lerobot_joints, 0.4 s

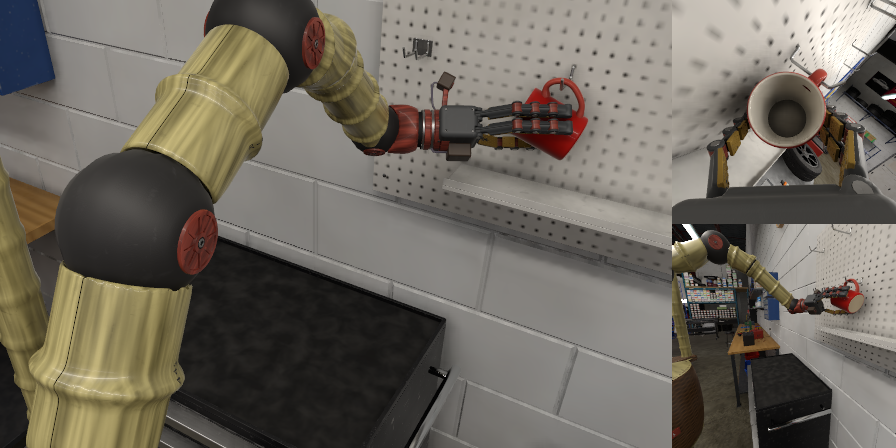R joints -52 31 25 73 -104 76 -92, 709 450 518, 95 -31 2, -24 -69 68, 97. Torso joints 487. Camera 146 -313 896, 23 82 -53, 97 -26 2
{"j1.pos": -52.3, "j2.pos": 30.6, "j3.pos": 24.8, "j4.pos": 73.3, "j5.pos": -103.6, "j6.pos": 75.9, "j7.pos": -91.7, "grip.pos": 73, "t1.pos": 486.7}

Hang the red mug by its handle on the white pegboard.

{"j1.pos": -55.5, "j2.pos": 28.7, "j3.pos": 25.7, "j4.pos": 75.7, "j5.pos": -101.7, "j6.pos": 78.6, "j7.pos": -90.9, "grip.pos": 73, "t1.pos": 486.7}
